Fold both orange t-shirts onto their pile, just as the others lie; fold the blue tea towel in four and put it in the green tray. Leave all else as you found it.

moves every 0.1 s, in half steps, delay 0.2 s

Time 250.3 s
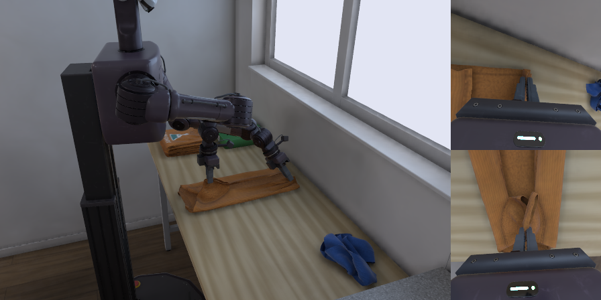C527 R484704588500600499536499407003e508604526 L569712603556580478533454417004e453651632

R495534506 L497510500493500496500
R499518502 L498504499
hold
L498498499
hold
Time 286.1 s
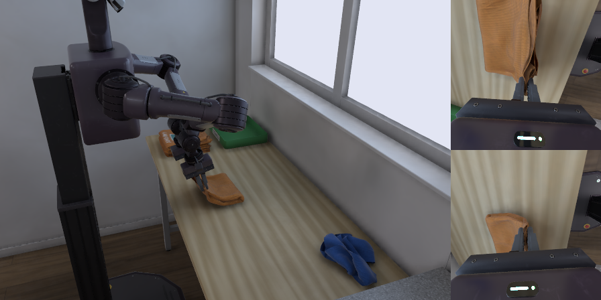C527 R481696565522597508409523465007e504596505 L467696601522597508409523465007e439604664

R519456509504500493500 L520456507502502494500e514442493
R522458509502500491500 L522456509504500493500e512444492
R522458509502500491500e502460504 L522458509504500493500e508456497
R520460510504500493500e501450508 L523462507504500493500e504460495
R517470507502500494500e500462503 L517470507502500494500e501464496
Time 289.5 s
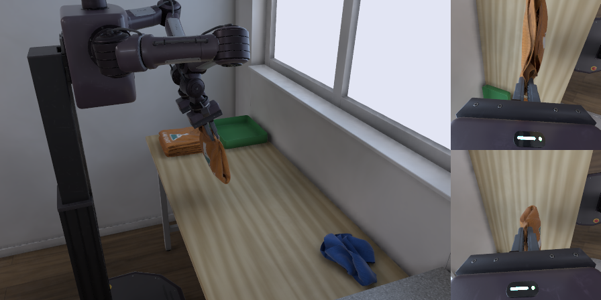C527 R492647570532594512412534466007e504550505 L478647605532594512412534467007e444550662

hold
hold
hold
hold
hold
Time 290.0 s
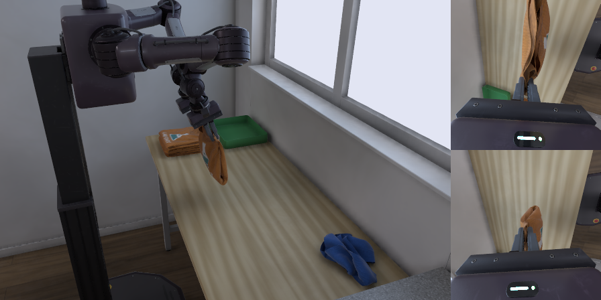C527 R492647570532594512412534466007e504551505 L478647605532594512412534467007e444550662

hold
hold
hold
hold
hold
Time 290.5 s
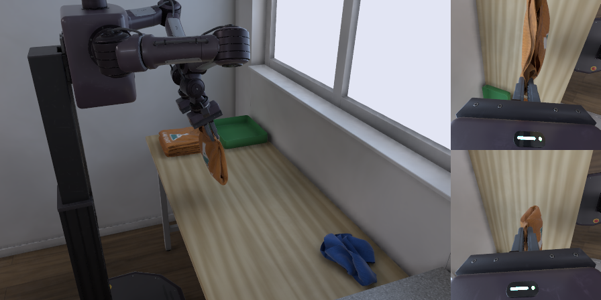C527 R492647570532594512412534466007e504551504 L478647605532594512412534467007e444550662

B500505501
B501513503
B502522506
B503531508
B503538510
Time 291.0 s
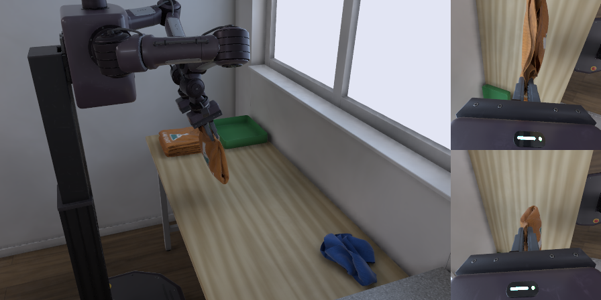C527 R491647571532594513412534466007e504551507 L477647607531594513412534467007e443550664

B503545511
B504550512
B504555513
B504558515
B504560515
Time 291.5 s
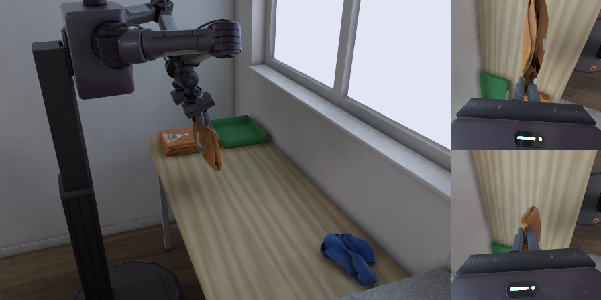C527 R483647597531594514414534463007e499551533 L468647632531594514414534463007e432550687

B505561515
B505561515
B504559515
B504557515
B504553513
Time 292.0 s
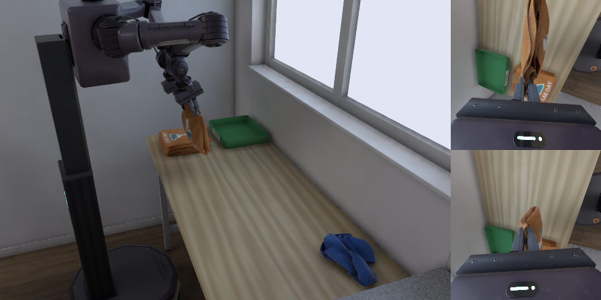C527 R471647634530594515416534458007e490551570 L454647668530594515416534458007e414550720

B504548512
B503541510
B502534509
B502526507
B502518505
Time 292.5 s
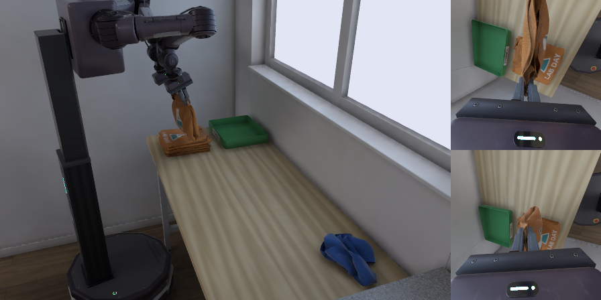C527 R458647665530594517418534454007e480551601 L439647698530594517418534454007e397550748

B501510502
hold
hold
hold
hold
